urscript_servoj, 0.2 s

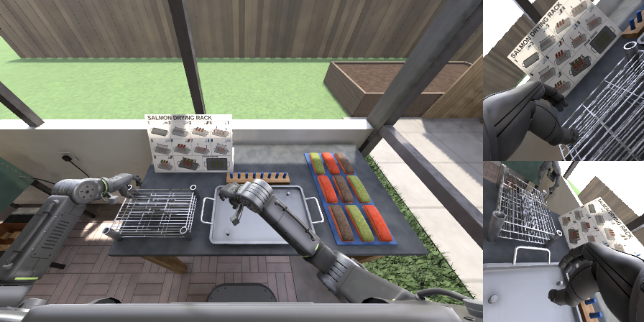R joints 16 12 -45 116 17 -77 6, 411 46 147, 5 4 -100, 68 73 7, 38, tips 13 14 104, 20 65 105, 5 65 105, -8 34 56, -17 32 50. L joints -10 51 11 104 56 -56 -6, 463 421 146, 7 -2 -100, -98 17 -7, 39, tips 13 -14 104, 20 -66 105, 5 -65 105, -8 -34 56, -18 -33 50. Torso joints 872. Base. Head 0 49. Camera 131 2 700, 66 0 -75, 0 -100 0
servoj([0.2831, 0.2081, -0.7922, 2.0307, 0.2981, -1.3486, 0.1087]) # right
rq_move(134) # right
set_thumb([0.013, 0.014, 0.104]) # right
set_index([0.020, 0.065, 0.105]) # right
set_middle([0.005, 0.065, 0.105]) # right
set_ring([-0.008, 0.034, 0.056]) # right
set_little([-0.017, 0.032, 0.050]) # right
servoj([-0.1812, 0.8818, 0.1867, 1.8210, 0.9779, -0.9801, -0.1089]) # left
rq_move(133) # left
set_thumb([0.013, -0.014, 0.104]) # left
set_index([0.020, -0.066, 0.105]) # left
set_middle([0.005, -0.065, 0.105]) # left
set_ring([-0.008, -0.034, 0.056]) # left
set_little([-0.018, -0.033, 0.050]) # left
set_torso([0.872])
set_base([0.000, 0.000, 0.0000])
set_head([-0.0005, 0.8493])

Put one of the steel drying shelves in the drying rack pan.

servoj([0.4097, 0.1540, -1.0032, 1.9469, 0.3018, -1.3196, 0.2291]) # right
rq_move(131) # right
set_index([0.020, 0.066, 0.105]) # right
set_ring([-0.008, 0.034, 0.055]) # right
servoj([-0.0966, 0.9066, 0.1467, 1.6987, 1.0363, -0.9740, -0.1905]) # left
rq_move(131) # left
set_ring([-0.009, -0.034, 0.055]) # left
